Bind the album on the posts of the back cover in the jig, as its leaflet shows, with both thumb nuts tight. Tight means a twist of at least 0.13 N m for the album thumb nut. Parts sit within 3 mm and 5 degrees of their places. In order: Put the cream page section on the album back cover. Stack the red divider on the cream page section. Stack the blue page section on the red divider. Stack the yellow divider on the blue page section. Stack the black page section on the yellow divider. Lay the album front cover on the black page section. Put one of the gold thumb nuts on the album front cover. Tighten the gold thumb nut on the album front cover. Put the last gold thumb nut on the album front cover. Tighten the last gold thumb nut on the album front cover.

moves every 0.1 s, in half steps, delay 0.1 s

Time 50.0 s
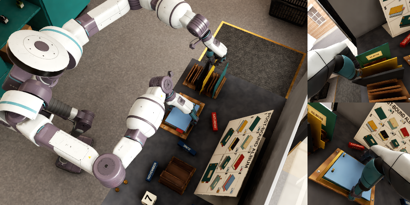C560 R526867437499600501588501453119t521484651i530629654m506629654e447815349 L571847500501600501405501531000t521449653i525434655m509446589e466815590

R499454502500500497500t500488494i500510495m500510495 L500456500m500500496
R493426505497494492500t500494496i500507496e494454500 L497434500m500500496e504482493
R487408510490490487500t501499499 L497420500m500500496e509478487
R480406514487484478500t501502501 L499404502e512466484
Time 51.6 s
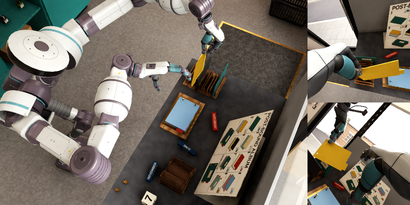C560 R512805449566573482575434508119t522477647i530639649m506639649e434780343 L553812490468592479406467497000t521449652i525434655m509445579e472798578

R492454530484478473500 L463510479489476528500
R516492546485480474500 L470508482492480522500
R539530562487482475500e538524535 L478506489494486516500
R555560571489486480500e553538546 L490504497497494510500
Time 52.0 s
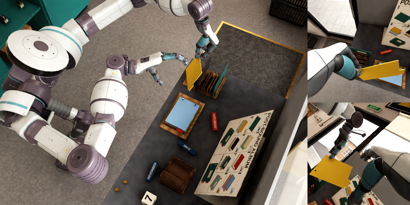C560 R514801458580558485559424525119t522477647i530639649m506639649e436780345 L545813485458585468413452487000t521449652i525434655m509445579e472799578

R560568568490488484500e554542551 L498502499499498504500t507465482m500499499
R560566549495490488500e544546541
R557554525497494492500e532544525 L498498499
R550540506e519534511
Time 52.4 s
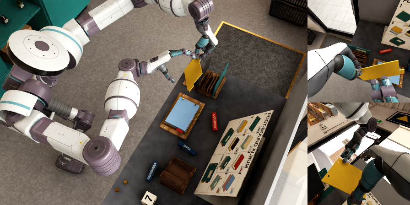C560 R527813469586549488550420533119t522477647i530639649m506639649e445789354 L545813485457584467414450486000t521449652i525434655m509444579e472799578

R542528497e510524503
R525516495e503510497
hold
hold
